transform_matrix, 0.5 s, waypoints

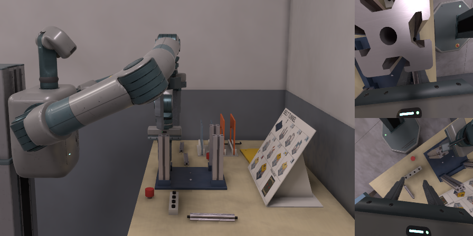R 473 -98 277, 0 0 -100, 68 73 0, 64. L 452 137 48, 0 0 -100, -100 1 0, 19. Base. Camera 519 -1511 580, -1 98 -20, 100 1 0
right matrix: -0.734 0.679 -0.001 0.473 0.679 0.734 0.003 -0.098 0.002 0.002 -1.000 0.277; gripper: 0.064
left matrix: -0.007 -1.000 0.001 0.452 -1.000 0.007 0.004 0.137 -0.004 -0.001 -1.000 0.048; gripper: 0.019
base: 0.000 0.000 0.000

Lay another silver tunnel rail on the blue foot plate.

right matrix: -0.734 0.679 -0.001 0.474 0.679 0.734 0.003 -0.098 0.002 0.001 -1.000 0.277
left matrix: -0.007 -1.000 0.000 0.453 -1.000 0.007 0.004 0.136 -0.004 0.000 -1.000 0.054; gripper: 0.042
